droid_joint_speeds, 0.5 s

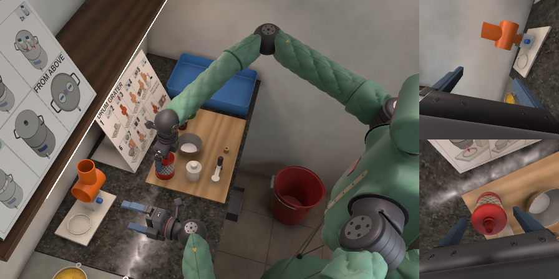R joints 94 23 -108 94 -88 73 -109, 785 21 96, 0 0 -100, 0 -100 0, 102. L joints 39 70 -55 132 -13 -61 -4, 739 358 222, 99 7 -14, -14 -1 -99, 110. Torso joints 640. Camera 356 923 1389, 19 -63 -76, -91 -40 10

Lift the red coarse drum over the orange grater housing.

[0.00, 0.00, 0.00, -0.01, 0.00, 0.01, 0.00, 0.56, 0.00, 0.00, 0.00, 0.00, 0.00, 0.00, 0.00, 0.00, 0.000]
